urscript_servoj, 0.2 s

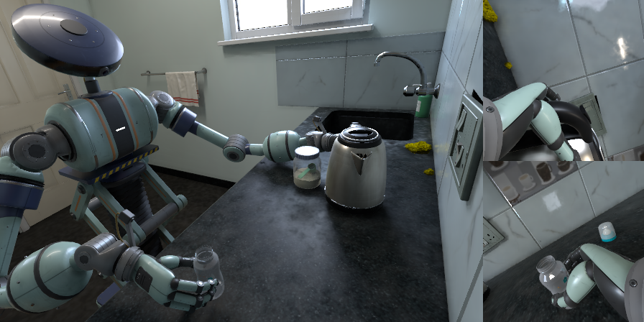R joints 15 42 -17 121 -152 50 -86, 585 -204 50, 46 75 -48, 85 -53 0, 45, tips 16 15 125, 21 75 126, 4 75 126, -12 72 122. L joints 47 23 -5 56 113 -31 20, 796 311 171, 46 -82 33, -88 -46 9, 56, tips 19 27 116, 21 -45 81, 5 -42 70, -10 -37 62. Torso joints 293. Camera 884 -471 481, -50 75 -43, 85 51 -11
servoj([0.2608, 0.7391, -0.2894, 2.1186, -2.6537, 0.8695, -1.5092]) # right
rq_move(134) # right
set_thumb([0.016, 0.015, 0.125]) # right
set_index([0.021, 0.075, 0.126]) # right
set_middle([0.004, 0.075, 0.126]) # right
set_ring([-0.012, 0.072, 0.122]) # right
servoj([0.8128, 0.3996, -0.0885, 0.9856, 1.9681, -0.5398, 0.3522]) # left
rq_move(107) # left
set_thumb([0.019, 0.027, 0.116]) # left
set_index([0.021, -0.045, 0.081]) # left
set_middle([0.005, -0.042, 0.070]) # left
set_ring([-0.010, -0.037, 0.062]) # left
set_torso([0.293])

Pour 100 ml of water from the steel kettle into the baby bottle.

servoj([0.2540, 0.7421, -0.2853, 2.1236, -2.6540, 0.8669, -1.5076]) # right
rq_move(145) # right
set_thumb([0.015, 0.018, 0.125]) # right
set_index([0.021, 0.073, 0.126]) # right
set_middle([0.004, 0.074, 0.125]) # right
servoj([0.8441, 0.4610, -0.1709, 1.0704, 1.9021, -0.4805, 0.5346]) # left
rq_move(110) # left
set_thumb([0.018, 0.028, 0.116]) # left
set_index([0.022, -0.044, 0.078]) # left
set_middle([0.006, -0.042, 0.065]) # left
set_ring([-0.010, -0.038, 0.056]) # left
